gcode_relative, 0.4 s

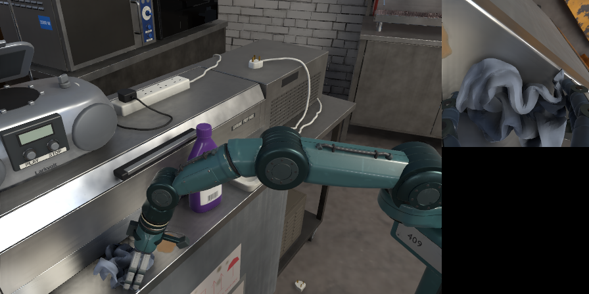R 652 -324 28, 34 -14 -93, 38 93 0, 104, tips 0 -62 122, 10 55 125, -10 60 124. Camera 705 253 670, -35 -78 -52, -91 41 0

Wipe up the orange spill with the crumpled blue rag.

G91 G1 X-37.6 Y-14.1 Z-1.6 A0.0 B-0.3 C-11.1 S82.1
M100 (thumb) 0.0 5.6 1.1
M100 (index) 0.0 -7.2 -2.1
M100 (middle) 0.0 -5.7 -1.1
